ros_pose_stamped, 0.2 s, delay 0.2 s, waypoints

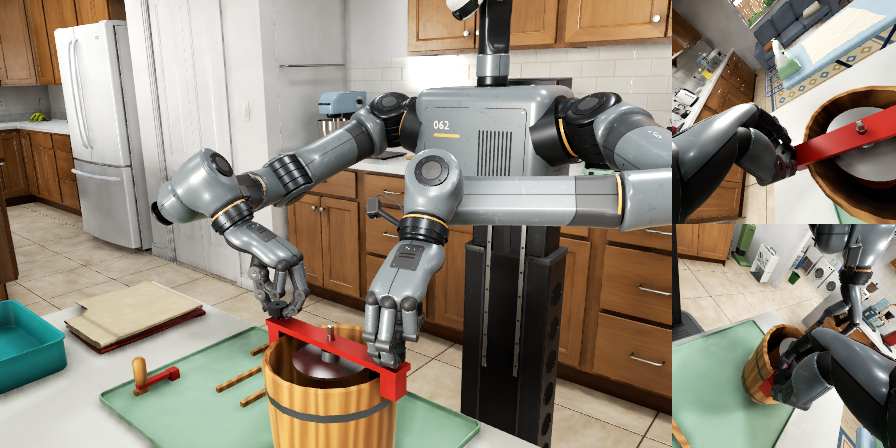R 593 -75 236, 0 -1 -100, -29 96 -1, 23, tips 17 26 123, 25 64 124, 6 67 124, -14 43 56. L 605 145 238, -2 0 -100, -98 -20 1, 24, tips 17 -27 123, 25 -67 124, 6 -68 124, -13 -42 57. Camera 1135 516 576, -73 -63 -26, -65 76 -3
right_pose: {position: {x: 0.5932, y: -0.0748, z: 0.2362}, orientation: {x: 0.148, y: -0.989, z: 0.004, w: 0.000}}
right_gripper: {position: 0.0227}
right_thumb: {thumb_x: 0.0165, thumb_y: 0.0263, thumb_z: 0.1234}
right_index: {index_x: 0.0251, index_y: 0.0641, index_z: 0.1243}
right_middle: {middle_x: 0.0056, middle_y: 0.0670, middle_z: 0.1242}
right_ring: {ring_x: -0.0136, ring_y: 0.0430, ring_z: 0.0562}
left_pose: {position: {x: 0.6051, y: 0.1446, z: 0.2380}, orientation: {x: 0.773, y: -0.634, z: -0.006, w: 0.004}}
left_gripper: {position: 0.0238}
left_thumb: {thumb_x: 0.0171, thumb_y: -0.0274, thumb_z: 0.1232}
left_index: {index_x: 0.0254, index_y: -0.0672, index_z: 0.1243}
left_middle: {middle_x: 0.0056, middle_y: -0.0682, middle_z: 0.1242}
left_ring: {ring_x: -0.0135, ring_y: -0.0421, ring_z: 0.0567}

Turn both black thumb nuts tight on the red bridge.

right_pose: {position: {x: 0.5959, y: -0.0759, z: 0.2364}, orientation: {x: -0.096, y: -0.995, z: -0.001, w: 0.001}}
right_gripper: {position: 0.0079}
right_thumb: {thumb_x: 0.0170, thumb_y: 0.0383, thumb_z: 0.1204}
right_index: {index_x: 0.0251, index_y: 0.0568, index_z: 0.1223}
right_middle: {middle_x: 0.0056, middle_y: 0.0594, middle_z: 0.1216}
right_ring: {ring_x: -0.0135, ring_y: 0.0430, ring_z: 0.0562}
left_pose: {position: {x: 0.6063, y: 0.1456, z: 0.2378}, orientation: {x: 0.597, y: -0.802, z: -0.001, w: 0.003}}
left_gripper: {position: 0.0095}
left_thumb: {thumb_x: 0.0179, thumb_y: -0.0385, thumb_z: 0.1205}
left_index: {index_x: 0.0245, index_y: -0.0616, index_z: 0.1225}
left_middle: {middle_x: 0.0056, middle_y: -0.0620, middle_z: 0.1222}
left_ring: {ring_x: -0.0132, ring_y: -0.0413, ring_z: 0.0571}
